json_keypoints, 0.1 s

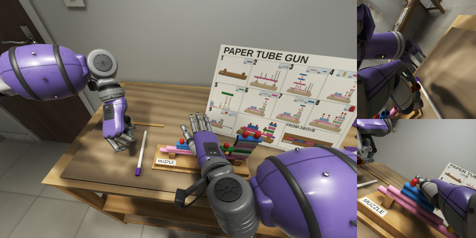R 408 105 55, 35 31 -89, 78 42 45, 29, tips 55 104 74, 27 143 97, 5 153 102, -18 145 98. L 328 284 72, 21 -32 -92, 93 36 8, 7, tips 18 -31 107, 18 -61 108, 7 -45 63, -10 -43 56. Base. Head 28 46. Camera 174 38 432, 61 33 -72, 47 -88 0
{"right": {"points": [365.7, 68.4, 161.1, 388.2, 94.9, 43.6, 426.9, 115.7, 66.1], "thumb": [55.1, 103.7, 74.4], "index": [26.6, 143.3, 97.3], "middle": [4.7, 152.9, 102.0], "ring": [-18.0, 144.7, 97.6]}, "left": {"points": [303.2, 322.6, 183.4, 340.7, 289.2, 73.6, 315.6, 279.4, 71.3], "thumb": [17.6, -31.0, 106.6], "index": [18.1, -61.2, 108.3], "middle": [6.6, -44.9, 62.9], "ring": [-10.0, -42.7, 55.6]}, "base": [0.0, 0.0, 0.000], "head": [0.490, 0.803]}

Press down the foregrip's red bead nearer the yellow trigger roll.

{"right": {"points": [365.0, 65.3, 165.3, 389.0, 92.7, 48.3, 427.9, 113.3, 71.7], "thumb": [54.9, 103.8, 74.5], "index": [26.6, 143.4, 97.2], "middle": [4.1, 152.5, 102.4], "ring": [-17.9, 144.5, 97.7]}, "left": {"points": [303.3, 322.3, 183.8, 337.6, 287.6, 73.7, 319.0, 280.3, 72.0], "thumb": [17.8, -35.1, 104.4], "index": [19.5, -53.4, 104.4], "middle": [6.6, -44.9, 62.8], "ring": [-10.0, -42.8, 55.5]}, "base": [0.0, -0.1, 0.000], "head": [0.487, 0.803]}
